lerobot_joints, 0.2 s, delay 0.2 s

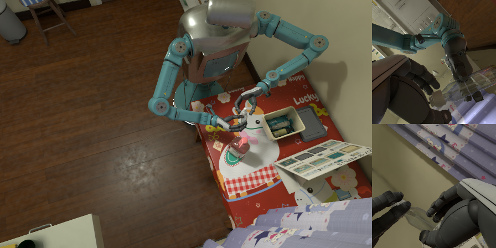R joints 71 44 -103 105 -92 -57 -126, 518 -51 947, 15 95 29, 92 -24 31, 25, tips 14 26 124, 21 66 125, 4 66 126. L joints 105 41 -105 124 -18 -10 10, 497 -43 997, 80 -59 -9, 60 79 17, 41, tips 15 -19 124, 22 -75 125, 4 -74 125. Torso joints 209. Base. Camera 834 -537 2061, -34 17 -93, 39 92 3
{"right_j1.pos": 71.3, "right_j2.pos": 44.2, "right_j3.pos": -102.6, "right_j4.pos": 104.9, "right_j5.pos": -92.2, "right_j6.pos": -56.8, "right_j7.pos": -125.6, "right_grip.pos": 26, "right_thumb_x.pos": 13.7, "right_thumb_y.pos": 26.3, "right_thumb_z.pos": 124.1, "right_index_x.pos": 21.0, "right_index_y.pos": 65.8, "right_index_z.pos": 125.1, "right_middle_x.pos": 4.5, "right_middle_y.pos": 66.4, "right_middle_z.pos": 125.6, "left_j1.pos": 105.4, "left_j2.pos": 40.8, "left_j3.pos": -105.4, "left_j4.pos": 124.1, "left_j5.pos": -18.1, "left_j6.pos": -10.5, "left_j7.pos": 9.7, "left_grip.pos": 42, "left_thumb_x.pos": 15.1, "left_thumb_y.pos": -19.1, "left_thumb_z.pos": 124.0, "left_index_x.pos": 21.6, "left_index_y.pos": -74.9, "left_index_z.pos": 125.5, "left_middle_x.pos": 3.9, "left_middle_y.pos": -74.4, "left_middle_z.pos": 125.0, "t1.pos": 208.7, "forward.pos": 0.0, "left.pos": 0.0, "turn_left.pos": 0.0}

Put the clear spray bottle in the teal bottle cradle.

{"right_j1.pos": 63.5, "right_j2.pos": 39.1, "right_j3.pos": -98.5, "right_j4.pos": 107.4, "right_j5.pos": -82.3, "right_j6.pos": -68.6, "right_j7.pos": -142.7, "right_grip.pos": 11, "right_thumb_x.pos": 14.9, "right_thumb_y.pos": 44.1, "right_thumb_z.pos": 119.2, "right_index_x.pos": 20.4, "right_index_y.pos": 53.4, "right_index_z.pos": 121.4, "right_middle_x.pos": 4.1, "right_middle_y.pos": 60.4, "right_middle_z.pos": 123.4, "left_j1.pos": 101.1, "left_j2.pos": 34.0, "left_j3.pos": -105.6, "left_j4.pos": 131.9, "left_j5.pos": -15.5, "left_j6.pos": -43.5, "left_j7.pos": 8.2, "left_grip.pos": 42, "left_thumb_x.pos": 15.3, "left_thumb_y.pos": -18.6, "left_thumb_z.pos": 124.0, "left_index_x.pos": 21.5, "left_index_y.pos": -75.1, "left_index_z.pos": 124.7, "left_middle_x.pos": 3.9, "left_middle_y.pos": -74.8, "left_middle_z.pos": 124.9, "t1.pos": 210.0, "forward.pos": -0.1, "left.pos": -0.1, "turn_left.pos": 0.0}
